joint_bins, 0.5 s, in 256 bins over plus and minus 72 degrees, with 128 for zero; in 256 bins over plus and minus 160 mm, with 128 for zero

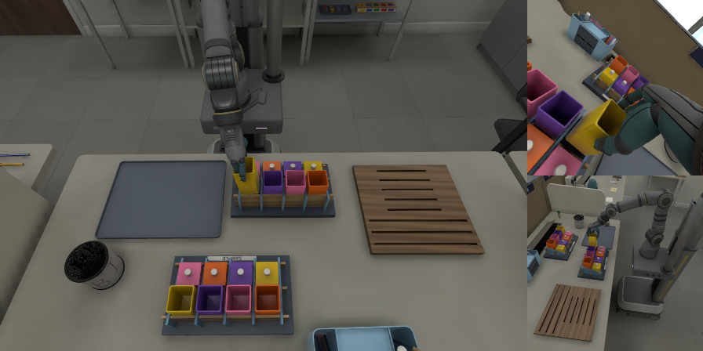R joints -22 -3 -15 117 4 29 7, 482 77 158, 0 14 -99, 100 1 0, 29, tips 12 10 104, 12 66 105, 6 37 53. Torso joints 401. Base. Camera 856 127 694, -55 -1 -83, 0 100 -1

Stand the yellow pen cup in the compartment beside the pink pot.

127 130 132 129 112 126 143 43 128 128 128 128 128 128 128 128 128 128 128 128 128
